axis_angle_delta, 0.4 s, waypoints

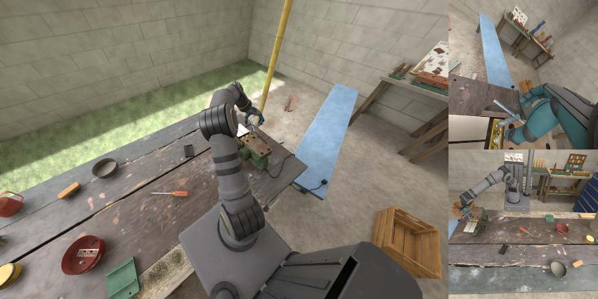R 377 -380 1026, -1 0 -100, -63 -77 1, 53, tips 12 7 105, 20 72 106, 5 72 106. Base. Head -38 52. Camera -1 111 1559, 49 -39 -78, -62 -78 0

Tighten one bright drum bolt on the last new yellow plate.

position: 0.0 0.0 1.2; rotation: 0.65 -0.76 -0.04 0.2; gripper: 5.3; thumb: 0.0 0.0 0.0; index: 0.0 0.0 0.0; middle: 0.0 0.0 0.0
base: 0.1 0.0 0.0
head: 0.9 0.0
